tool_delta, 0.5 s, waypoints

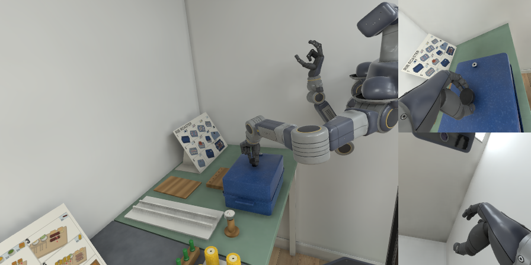R 492 63 1174, -64 -74 21, 73 -67 -11, 67, tips 15 6 124, 23 88 126, 6 88 125, -10 40 66, -22 39 60. L 190 513 994, 0 100 0, 10 0 -100, 40, tips 19 -19 125, 25 -73 126, 6 -74 126, -10 -42 56, -22 -42 51. Base. Camera 694, -4 33 94, 99 13 0

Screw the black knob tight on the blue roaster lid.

R500500500500500500499t500500500i500499500r500501500l500500500 L500501500500500431511t497504500i499494500m500494500r500501506l501503505 B500500500
